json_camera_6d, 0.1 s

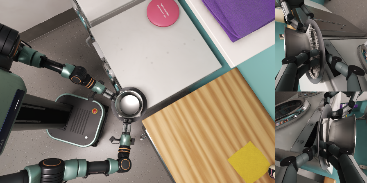R -51 154 995, 9 -86 50, 1 -50 -87, 0, tips 0 -15 145, 12 1 145, -12 1 146. L -125 43 1015, 73 53 43, -47 -8 88, 15, tips 0 19 145, 12 -13 146, -12 -12 146. Camera 1023, 0 -18 -98
{"right": {"position": [-0.051, 0.154, 0.995], "rotation": [-0.995, -0.085, 0.041, 0.007, -0.501, -0.865], "gripper": 0.000, "thumb": [0.000, -0.015, 0.145], "index": [0.012, 0.001, 0.145], "middle": [-0.012, 0.001, 0.146]}, "left": {"position": [-0.125, 0.043, 1.015], "rotation": [-0.505, 0.843, -0.188, -0.466, -0.082, 0.881], "gripper": 0.015, "thumb": [0.000, 0.019, 0.145], "index": [0.012, -0.013, 0.146], "middle": [-0.012, -0.012, 0.146]}}

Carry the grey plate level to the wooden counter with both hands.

{"right": {"position": [-0.050, 0.154, 0.995], "rotation": [-0.995, -0.086, 0.041, 0.007, -0.502, -0.865], "gripper": 0.000, "thumb": [0.000, 0.009, 0.132], "index": [0.012, -0.015, 0.136], "middle": [-0.012, -0.017, 0.136]}, "left": {"position": [-0.122, 0.041, 1.016], "rotation": [-0.459, 0.870, -0.178, -0.464, -0.065, 0.883], "gripper": 0.013, "thumb": [0.000, 0.016, 0.145], "index": [0.012, -0.014, 0.146], "middle": [-0.012, -0.014, 0.147]}}
